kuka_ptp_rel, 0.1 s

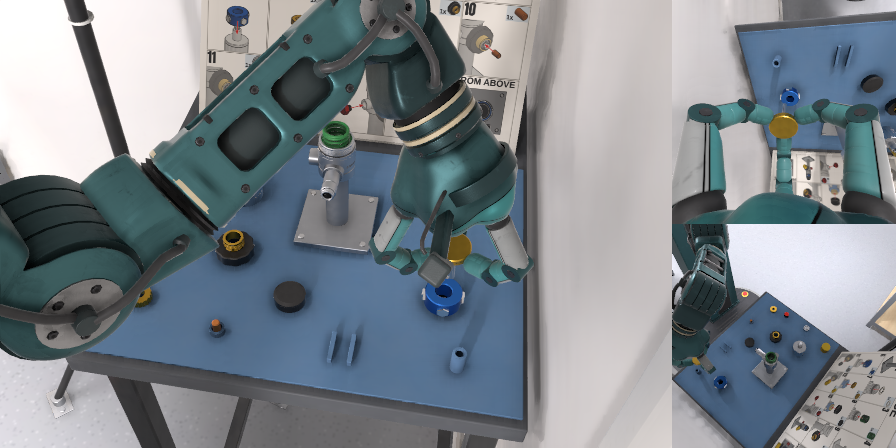R joints 38 29 85 -40 -97 -106, 427 -363 128, 13 -9 -99, 51 86 -2, 26, tips 0 -22 135, 19 11 136, -18 11 136. Torso joints 767. Base. Camera 14 -358 613, 65 16 -74, 23 -97 -1

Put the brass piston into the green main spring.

PTP_REL {A1 -2.54, A2 -0.90, A3 3.49, A4 -0.45, A5 1.18, A6 -0.91}
GRIP(12.0)
